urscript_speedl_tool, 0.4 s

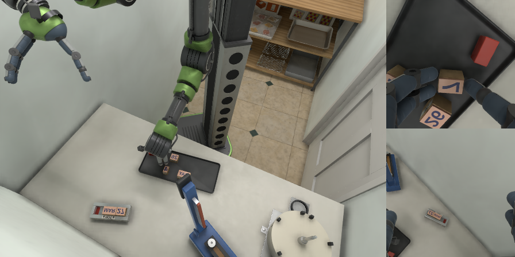R -330 354 381, 11 58 -80, -88 -31 -35, 126, tips 0 -75 146, 12 74 147, -12 74 147. L -130 862 424, 0 100 0, -24 0 97, 32, tips 0 25 145, 12 -23 146, -12 -25 146. Base. Camera 896, 1 83 55, 100 -1 0

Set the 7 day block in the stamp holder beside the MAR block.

speedl(in_tool([0.000, 0.000, 0.000, 0.00, 0.00, 0.00]), a=5) # right
rq_move(0) # right
set_thumb([0.000, 0.000, 0.000]) # right
set_index([0.000, 0.000, 0.000]) # right
set_middle([0.000, 0.000, 0.000]) # right
speedl(in_tool([0.000, -0.001, -0.041, 0.01, 0.02, 0.02]), a=5) # left
rq_move(204) # left
set_thumb([0.000, -0.007, -0.002]) # left
set_index([0.000, 0.003, 0.001]) # left
set_middle([0.000, 0.001, 0.000]) # left
set_base([0.000, 0.000, 0.000])
